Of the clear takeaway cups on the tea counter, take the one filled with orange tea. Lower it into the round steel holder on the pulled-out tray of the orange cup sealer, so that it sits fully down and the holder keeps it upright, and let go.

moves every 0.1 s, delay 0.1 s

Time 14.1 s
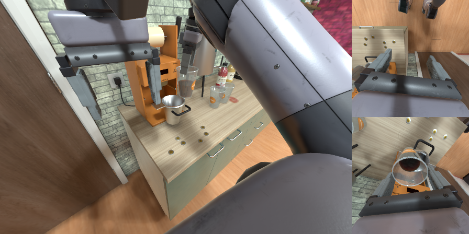C538 R511538378484599506469500405088e519496304 L480531298500600500411500454094e426488251

R473501494500497501497
R482500496500499501497
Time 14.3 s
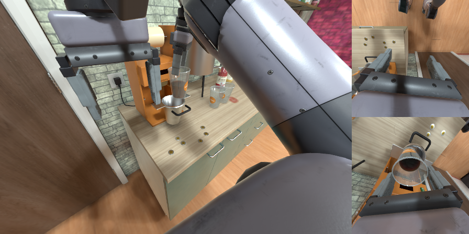C538 R504538377484599505472500404088e517497303 L480531298500600500411500454094e426488251

R490499498
R496499499500500500497
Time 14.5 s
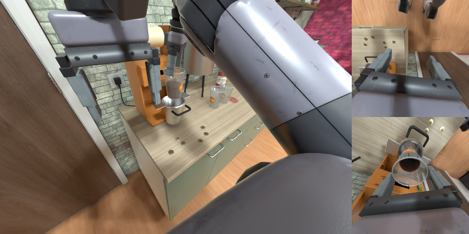C538 R499538376483598505473500404088e515498302 L480531298500600500411500454094e426488251

R499500500500500500497
R500500500500500500497
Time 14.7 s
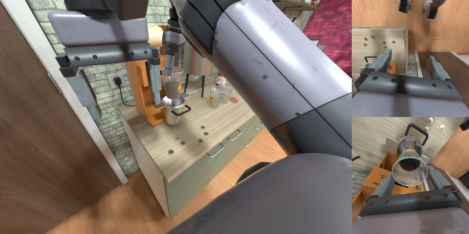C538 R498538376483598505472500404088e515498302 L480531298500600500411500454094e426488251

R500499500500500500497
R501499500500500500497
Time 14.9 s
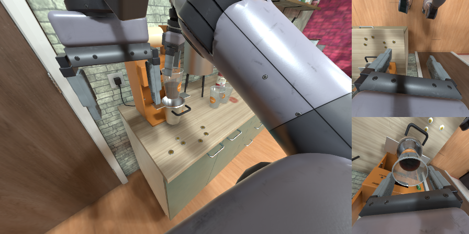C538 R498538376483598505473500404088e515498302 L480531298500600500411500454094e426488251

R501499500500500500497e504496500
R501499500500500500497e506494500
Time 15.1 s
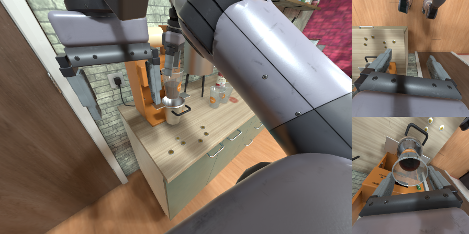C538 R498538376483598505473500404088e515498302 L480531298500600500411500454094e426488251

Re507493500
R500502500
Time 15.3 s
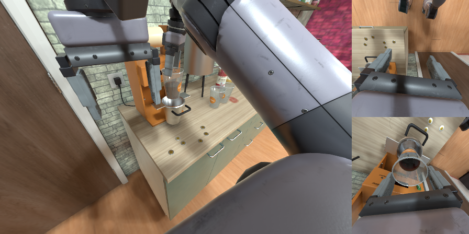C538 R498538376483599505473500404088e516497302 L480531298500600500411500454094e426488251

R500506500
R499515500500500500497
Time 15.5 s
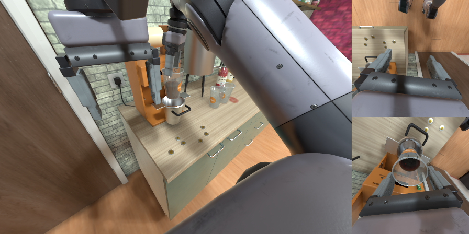C538 R498539376483598505473500404088e517496302 L480531298500600500411500454094e426488251

R498523500500500500497
R498532500
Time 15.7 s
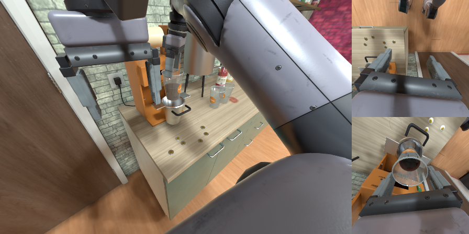C538 R498541376483598505473500404088e516496302 L480531298500600500411500454094e426488251

R499537501e493506499
R500540501e498503501
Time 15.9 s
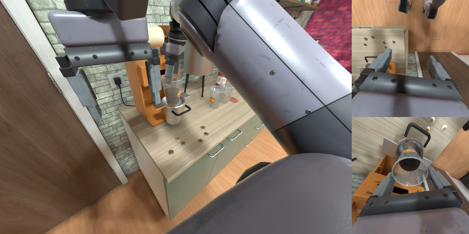C538 R498548376483599505473500404088e514498301 L480531298500600500411500454094e426488251

R500539500e499504502
R500533500
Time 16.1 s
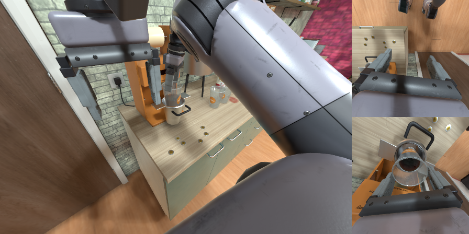C538 R498557376484599505473500404088e513499302 L480531298500600500411500454094e426488251

R500525500
R500517500
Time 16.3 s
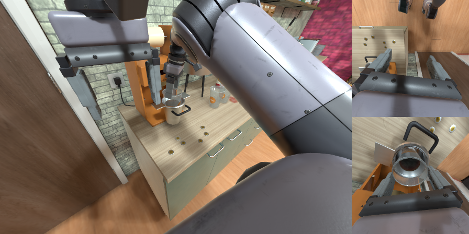C538 R497564376484599505473500404088e513500302 L480531298500600500411500454094e426488251

R500512499
R500508500
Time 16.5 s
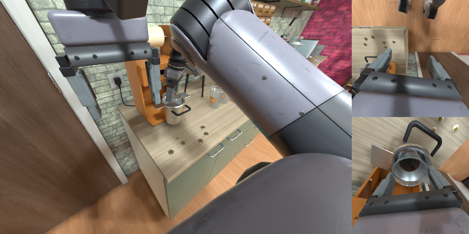C538 R498568376484599505473500404088e512502303 L480531298500600500411500454094e426488251

R500506500
R500504500
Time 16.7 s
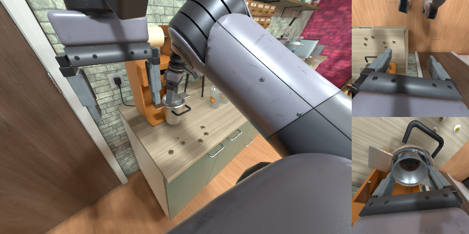C538 R498571376484599505473500404088e512502303 L480531298500600500411500454094e426488251

hold
hold
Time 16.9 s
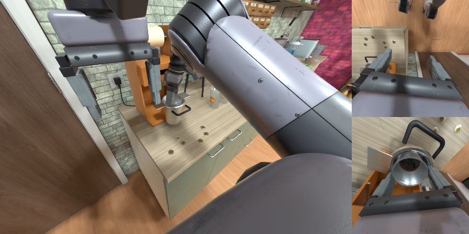C538 R498572376484599505473500404088e512503303 L480531298500600500411500454094e426488251

R500500500500500500507
hold
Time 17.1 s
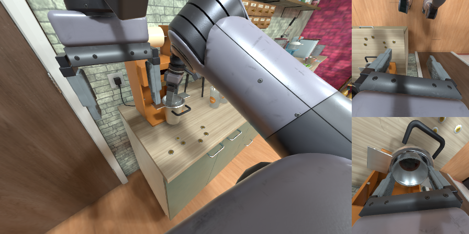C538 R498572376484599505473500404088e512503303 L480531298500600500411500454094e426488251

hold
hold
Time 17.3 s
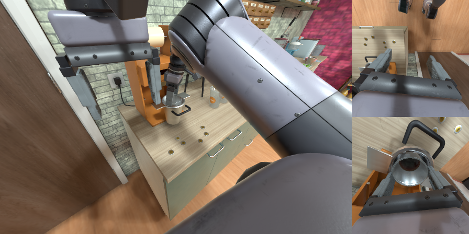C538 R497572376484599504473500404088e512503303 L480531298500600500411500454094e426488251

hold
hold
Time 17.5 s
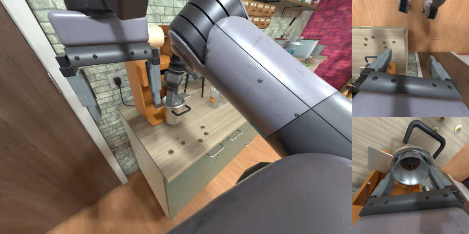C538 R498571376484599505473500404094e512503303 L480531298500600500411500454094e426488251

R500499500
R500494500
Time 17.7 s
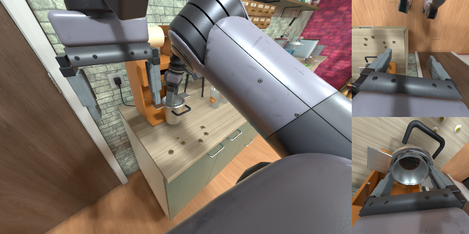C538 R498572376484599505473500404094e512503303 L480531298500600500411500454094e426488251

R500486500
R501473500
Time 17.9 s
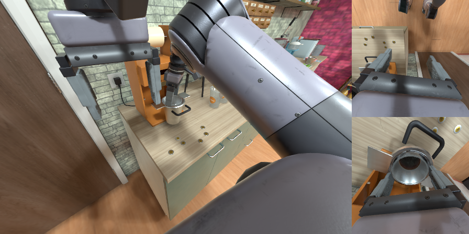C538 R498571376484599504473500404094e512503303 L480531298500600500411500454094e426488251

R506463500
R516459500
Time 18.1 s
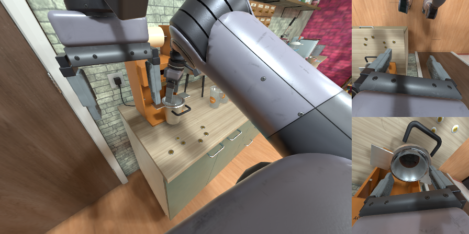C538 R498566376484599505473500404094e512501302 L480531298500600500411500454094e426488251

R525459501
R529465502
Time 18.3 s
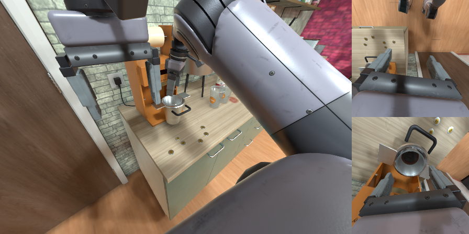C538 R500557376484599505473500404094e514498302 L480531298500600500411500454094e426488251

R528474501e510491500
R521483501
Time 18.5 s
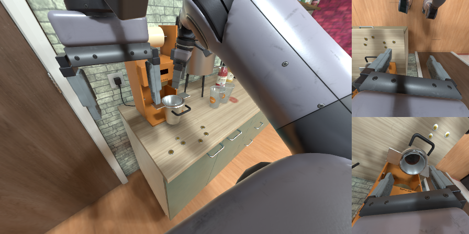C538 R506549376483599505473500404094e518495302 L480531298500600500411500454094e426488251

R512491500
R505496500
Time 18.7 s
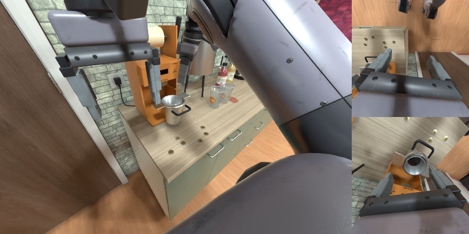C538 R511545376483598505473500404094e519494302 L480531298500600500411500454094e426488251

R502499500
hold
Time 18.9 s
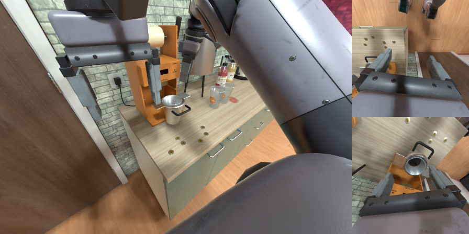C538 R513544376483599505473500404094e520493302 L480531298500600500411500454094e426488251

hold
hold
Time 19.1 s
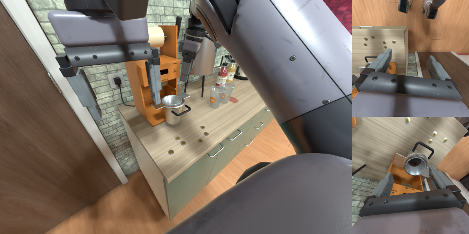C538 R513544377483599505473500404094e520493302 L480531298500600500411500454094e426488251

hold
hold
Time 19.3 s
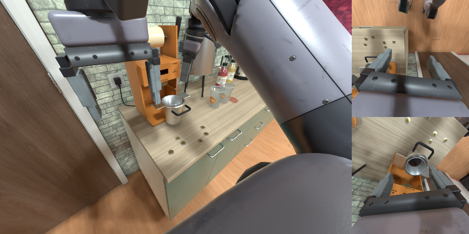C538 R513544377483599505473500404094e520493302 L480531298500600500411500454094e426488251

hold
hold
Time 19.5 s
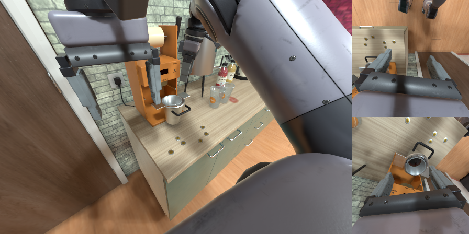C538 R513544377483599505473500404094e520493302 L480531298500600500411500454094e426488251

hold
hold
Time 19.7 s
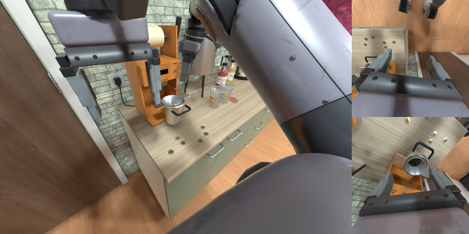C538 R513544377483599505473500404094e520493302 L480531298500600500411500454094e426488251

hold
hold
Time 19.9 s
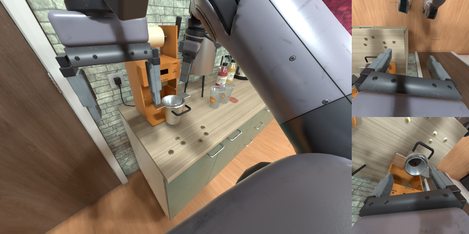C538 R513544377483599505473500404094e520493302 L480531298500600500411500454094e426488251

hold
hold
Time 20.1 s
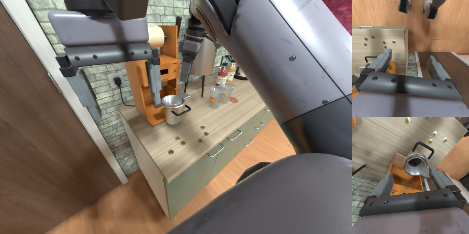C538 R513544377483599505473500404094e520493302 L480531298500600500411500454094e426488251

hold
hold
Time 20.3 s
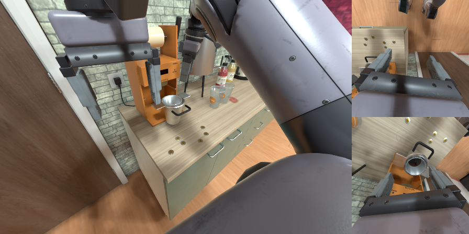C538 R513544377483599505473500404094e520493302 L480531298500600500411500454094e426488251

done
